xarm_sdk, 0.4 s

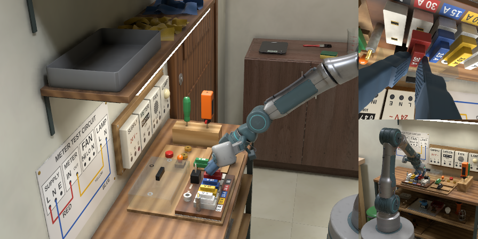R 561 -136 100, 62 -12 -78, 33 94 11, 13. Base. Camera 740 1211 984, -5 -89 -45, -100 8 -4
arm.set_servo_cartesian([560.5, -135.6, 100.4, 172.0, 38.4, 155.9])
arm.set_gripper_position(126)
base.move(0.0, 0.0, 0.0)

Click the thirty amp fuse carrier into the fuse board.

arm.set_servo_cartesian([561.4, -137.1, 94.8, 170.1, 38.9, 155.5])
arm.set_gripper_position(0)
